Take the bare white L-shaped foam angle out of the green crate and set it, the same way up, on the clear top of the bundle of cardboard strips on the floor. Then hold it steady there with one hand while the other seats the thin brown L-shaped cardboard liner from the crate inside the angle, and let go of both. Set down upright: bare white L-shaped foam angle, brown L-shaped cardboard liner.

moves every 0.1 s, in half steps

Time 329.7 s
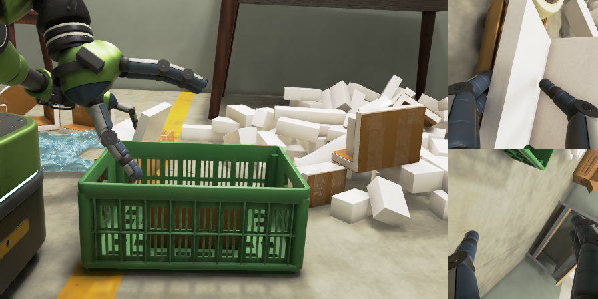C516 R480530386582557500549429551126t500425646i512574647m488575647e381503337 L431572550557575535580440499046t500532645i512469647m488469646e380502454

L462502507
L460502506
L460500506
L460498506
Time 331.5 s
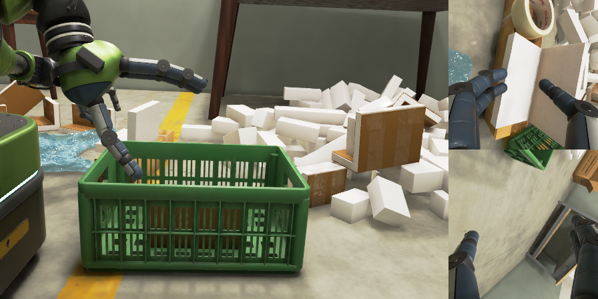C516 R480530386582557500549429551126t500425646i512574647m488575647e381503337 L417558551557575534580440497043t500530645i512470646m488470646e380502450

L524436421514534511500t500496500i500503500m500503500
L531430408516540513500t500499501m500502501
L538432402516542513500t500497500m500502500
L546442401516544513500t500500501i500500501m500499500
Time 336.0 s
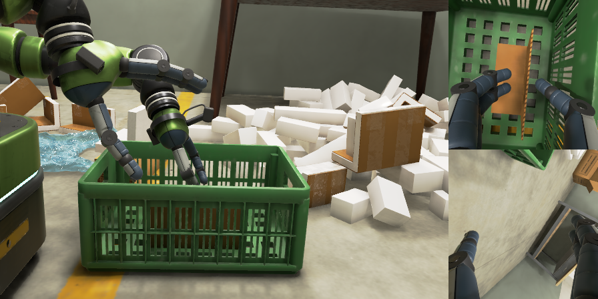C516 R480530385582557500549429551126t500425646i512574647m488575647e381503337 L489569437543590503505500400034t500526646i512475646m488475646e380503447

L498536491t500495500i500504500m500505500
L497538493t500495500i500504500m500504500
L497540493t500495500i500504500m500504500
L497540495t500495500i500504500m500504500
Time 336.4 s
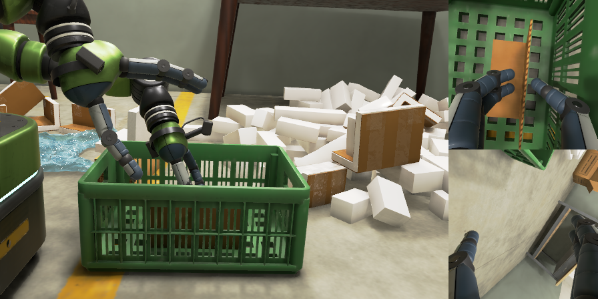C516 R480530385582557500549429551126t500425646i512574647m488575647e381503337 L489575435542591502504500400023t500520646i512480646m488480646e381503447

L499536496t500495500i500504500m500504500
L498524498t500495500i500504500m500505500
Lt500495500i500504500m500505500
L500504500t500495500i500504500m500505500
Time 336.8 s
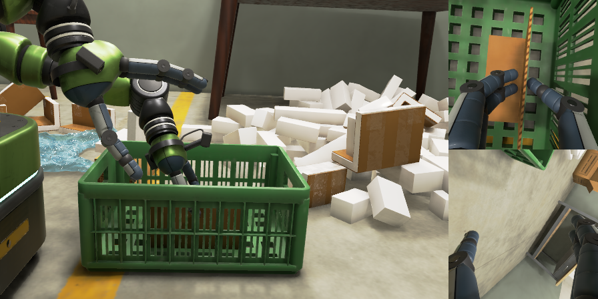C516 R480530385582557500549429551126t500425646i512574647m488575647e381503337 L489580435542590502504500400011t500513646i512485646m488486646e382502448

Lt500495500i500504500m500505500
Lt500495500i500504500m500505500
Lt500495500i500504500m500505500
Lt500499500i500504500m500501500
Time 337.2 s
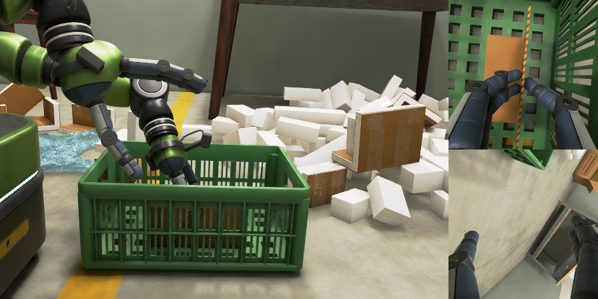C516 R480530385582557500549429551126t500425646i512574647m488575647e381503337 L489581435543590502504500400001t500508646i512489646m488491647e383502448

Li500504500
Lt500496499i500501500m500503499
Lt500491496i500504498m500507497
Lt500486494i500507497m500510496
Lt500486493i500509496m500512495
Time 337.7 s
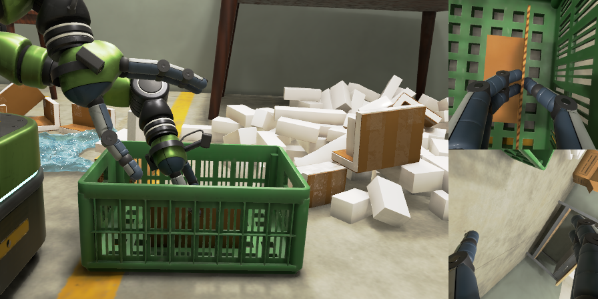C516 R480530385582557500549429551126t500425646i512574647m488575647e381503337 L489581435542591502504500400000t500506646i512491647m488491647e383502448

L500494500
L500474502
L501448506i500509496
L500414512
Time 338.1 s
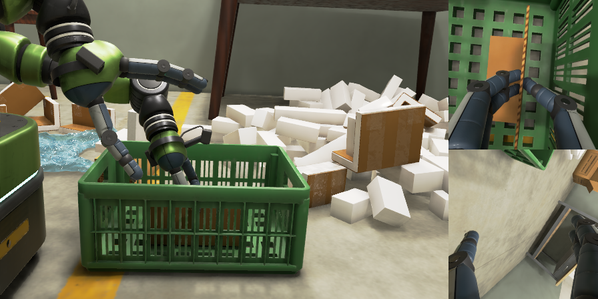C516 R480530385582557500549429551126t500425646i512574647m488575647e381503337 L489577435543590502504500400000t500506645i512491647m488491647e382503448

L499386516
L498368520
R497498504500498500500 L500358520500500500500
R491498516500492498500 L500354520
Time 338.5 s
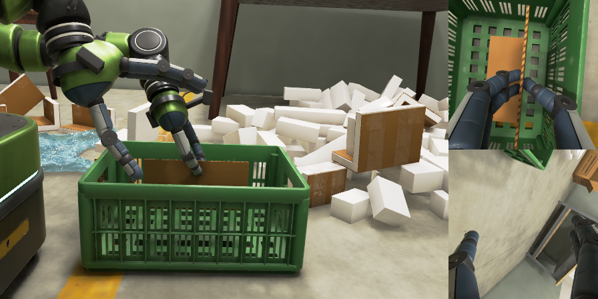C516 R480530386582557501549429551126t500425646i512574647m488575647e381503337 L489558438543590502504500400000t500506645i512491646m488491647e378503447

R481498535499482494500 L498354522
R468498557498472491500 L492358531500496500500
R458496575496462487500 L483368545500490500500
R452496584495456485500 L467398571498478498500
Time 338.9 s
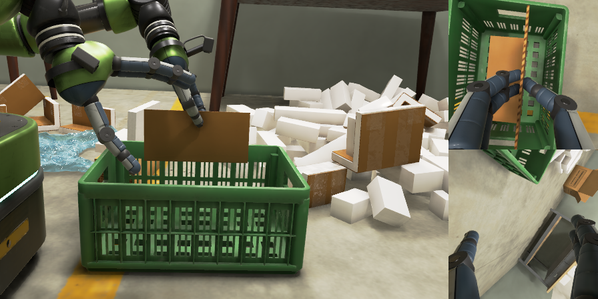C516 R476529393584554511539428557126t500425646i512574647m488574647e379502335 L488535442543590502506500400000t500506645i512491646m488491647e379503447

R450496586495452485500 L452430594498468498500
R452496584495450485500 L439460612498460498500t500488494i500510495
R455496581495450485500 L433478621498454498500
R456498579495452483500 L430486625496450497500
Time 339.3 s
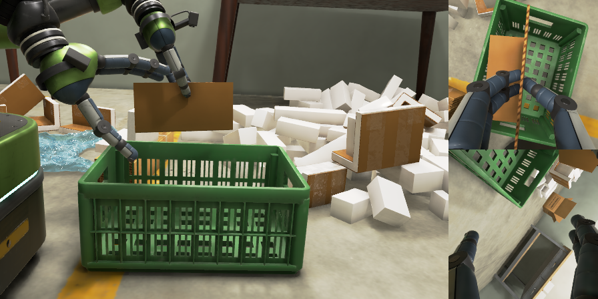C516 R469529408582547531516427567126t500425646i512574647m488574647e377502332 L479526459543590509525498403000t500506645i512491646m488491647e373502445

R458498577497452483500 L432490625496450497500
R458498575497450483500 L432492623498450498500
R459496573495450485500 L432492623498450500500
R459496571495450485500 L432492623498448500500
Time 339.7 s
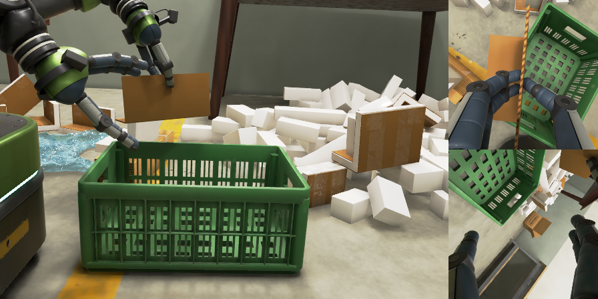C516 R463528419577542549494428570126t500425646i512574647m488574647e377502329 L470525477541590517547496412000t500506645i512491646m488491647e368501440

R461496570495450483500 L433492621498448498500
R463496570495450483500 L433492621498448498500
R464496568495452483500 L432492623498450498500
R464496568495452483500 L432492623498450498500
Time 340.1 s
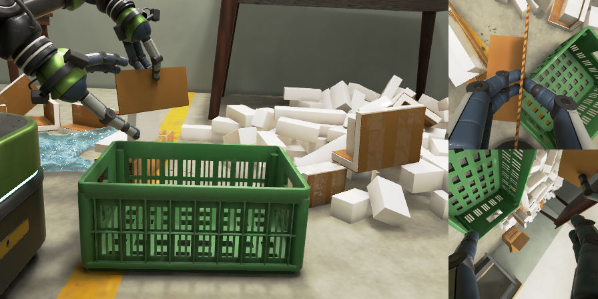C516 R456528432562537569466433566126t500425646i512574647m488574647e377502328 L458524499535590527572493431000t500506645i512491646m488491647e369501436

R464496568495452485500 L432492625498450500500
R466496569497450485500 L432492625498448500500
R466496569497450485500 L432492627498448500500
R466498569495452483500 L431494629498450498500
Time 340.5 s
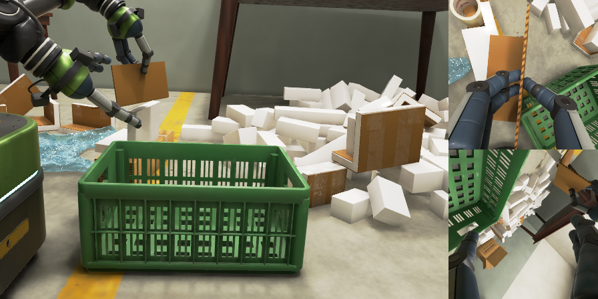C516 R451527442547534581447438557126t500425646i512574647m488574647e378502330 L448523516528590533586491450000t500506645i512491646m488491647e375502438

R466496569495452483500 L432502627498452498500
R466496569495452483500 L439528622498456498500
R466494569495452483500 L447556612500462500500
R465496571495452483500 L464590589500474500500
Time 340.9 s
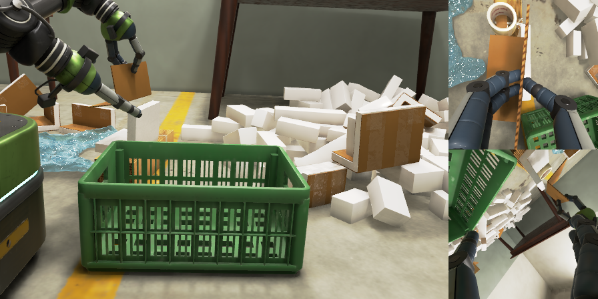C516 R444527455524533591426446540126t500425646i512574647m488574647e380502334 L437526538520590538596489476000t500506645i512491646m488491647e379502445

R465494573495450485500 L478610567502484500500
R465496574495450485500 L489608543
R464494576497450485500 L494590527502496500500
R462494578497452483500 L499558514
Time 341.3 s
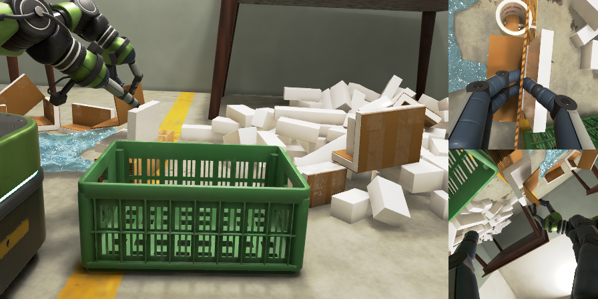C516 R439527466505535594415453522126t500425646i512574647m488574647e383502341 L434540547517590539598489483000t500506645i512491646m488491647e380503447

R461494580495452483500
R459492582495452483500
R458492585495452485500
R459496592495452485500
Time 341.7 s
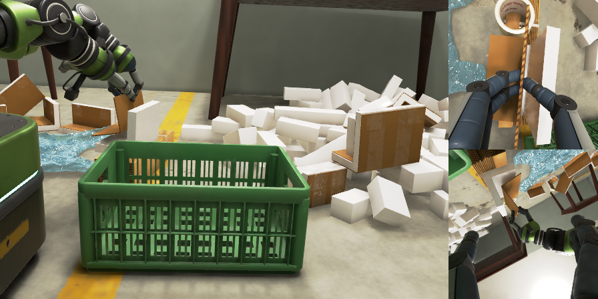C516 R432526479483537591408461499126t500425646i512574647m488574647e388501352 L434546548517590540598489483000t500506645i512491646m488491647e380503448

R459500600495452485500
R465514613495456485500
R471528625497460485500
R486548628498472489500
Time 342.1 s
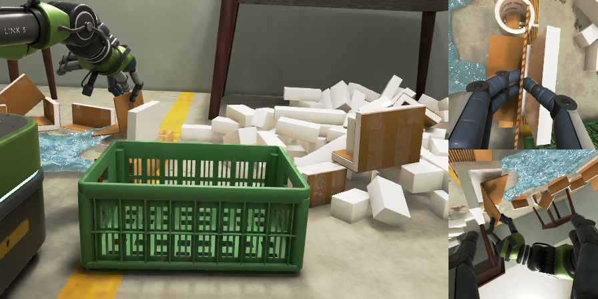C516 R425527496463542583408468476126t500425646i512574647m488574647e395496369 L434546548517590540598489483000t500506645i512491646m488491647e380503448

R502562623497482493500
R512562602
R513552578
R511534547
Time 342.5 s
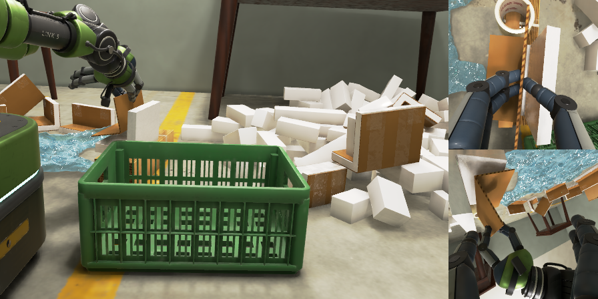C516 R425538516456544578411471466126t500425646i512574647m488574647e403483390 L434546548517590540598489483000t500506645i512491646m488491647e380503448

hold
hold
Lt500489495i500511495
hold
